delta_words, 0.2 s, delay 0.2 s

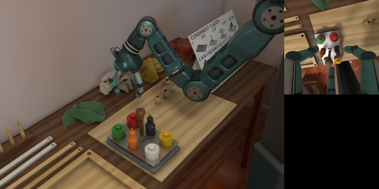R -74 636 921, 0 100 -1, 99 0 14, 79, tips 0 -48 152, 41 24 152, -41 24 152. Base. Camera 887, -3 59 81, 100 5 0

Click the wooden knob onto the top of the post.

R left 21 up 10 away 42 cw 4 open 1t500500500i501500500m500500500 B500500500
